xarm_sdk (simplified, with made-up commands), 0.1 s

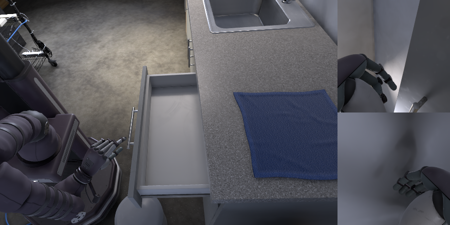R 376 -57 1156, 29 95 -9, 86 -30 -41, 114, tips 15 -24 137, 21 109 141, 4 109 141, -13 110 136, -28 111 118. L 95 507 819, -77 57 -30, 6 -40 -92, 38, tips 15 -4 140, 15 -79 141, 6 -35 80, -9 -32 70, -22 -32 63. Camera 465 734 1489, -61 -6 -79, 0 100 -7
right.set_servo_cartesian([376.4, -57.0, 1156.1, -102.2, -65.3, -5.7])
right.set_gripper_position(850)
right.move_thumb(15.1, -24.4, 137.4)
right.move_index(21.1, 109.2, 140.6)
right.move_middle(3.9, 109.5, 140.5)
right.move_ring(-12.6, 110.0, 135.9)
right.move_little(-28.1, 111.1, 118.2)
left.set_servo_cartesian([95.0, 506.6, 819.4, -107.9, 15.8, 48.6])
left.set_gripper_position(282)
left.move_thumb(15.2, -4.3, 139.5)
left.move_index(15.2, -79.0, 140.9)
left.move_middle(6.3, -35.3, 79.6)
left.move_ring(-8.9, -32.2, 69.9)
left.move_little(-22.1, -31.6, 62.6)

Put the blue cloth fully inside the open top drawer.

right.set_servo_cartesian([376.0, -57.1, 1156.1, -102.1, -65.3, -5.8])
left.set_servo_cartesian([102.1, 507.1, 843.3, -115.9, 14.4, 49.0])
left.set_gripper_position(280)
left.move_thumb(15.3, -4.1, 139.5)
left.move_index(15.2, -79.1, 140.8)
left.move_middle(6.3, -35.3, 79.7)
left.move_ring(-8.9, -32.1, 69.7)
left.move_little(-22.1, -31.6, 62.7)
